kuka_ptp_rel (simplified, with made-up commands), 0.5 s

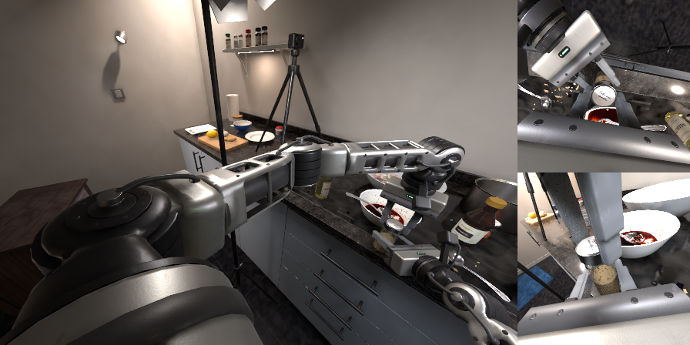R joints 47 6 -60 65 -109 19 -31, 585 132 49, 51 80 -31, 84 -54 0, 38. L joints 83 15 -78 53 -101 94 -137, 582 126 107, -1 -1 -100, -11 99 -1, 43. Torso joints 479. Base. Head 55 32. Camera 91 73 474, 49 69 -53, 82 -57 0

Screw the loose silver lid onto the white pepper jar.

R: PTP_REL {A1 -0.01, A2 0.00, A3 0.01, A4 0.02, A5 -0.09, A6 0.01, A7 0.08}
R: GRIP(32.6)
L: GRIP(36.9)
